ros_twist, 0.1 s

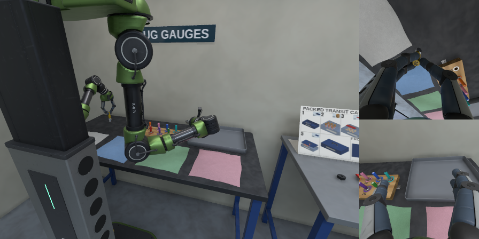R 456 -399 180, 93 7 -37, 8 -100 0, 126, tips 0 -75 146, 12 74 147, -12 74 147. L 493 269 164, 0 0 -100, 84 -54 0, 2, tips 0 8 145, 12 -8 146, -12 -13 146. Base. Camera -465 -545 577, 89 26 -38, 28 -96 1

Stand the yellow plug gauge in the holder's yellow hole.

right_twist: {linear: {x: 0.000, y: 0.000, z: 0.000}, angular: {x: 0.00, y: 0.00, z: 0.00}}
right_gripper: {position: 0.126}
right_thumb: {thumb_x: 0.000, thumb_y: 0.000, thumb_z: 0.000}
right_index: {index_x: 0.000, index_y: 0.000, index_z: 0.000}
right_middle: {middle_x: 0.000, middle_y: 0.000, middle_z: 0.000}
left_twist: {linear: {x: 0.044, y: -0.210, z: -0.002}, angular: {x: -0.02, y: -0.03, z: -0.50}}
left_gripper: {position: 0.000}
left_thumb: {thumb_x: 0.000, thumb_y: 0.000, thumb_z: 0.000}
left_index: {index_x: 0.000, index_y: 0.000, index_z: 0.000}
left_middle: {middle_x: 0.000, middle_y: 0.000, middle_z: 0.000}
cmd_vel: {linear: {x: 0.000, y: 0.000}, angular: {z: 0.00}}
